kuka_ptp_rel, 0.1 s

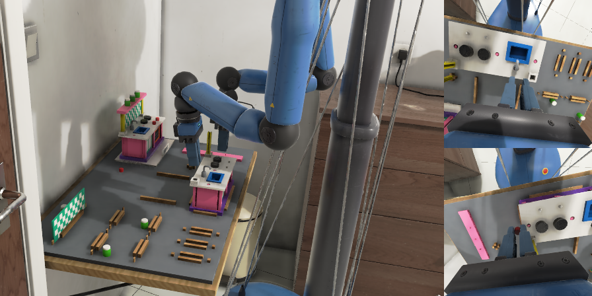R joints -29 -25 121 0 -96 29, 259 -118 893, 1 0 -100, 0 100 0, 12. L joints -30 -7 110 5 -111 32, 311 61 915, -17 0 -98, 0 100 0, 15. Torso joints 801. Base. Camera 36 1354 1536, 14 -91 -40, -98 -18 7

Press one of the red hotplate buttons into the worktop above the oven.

R: PTP_REL {A1 -4.64, A2 0.39, A3 0.38, A4 -0.02, A5 -0.76, A6 4.64}
R: GRIP(0.0)
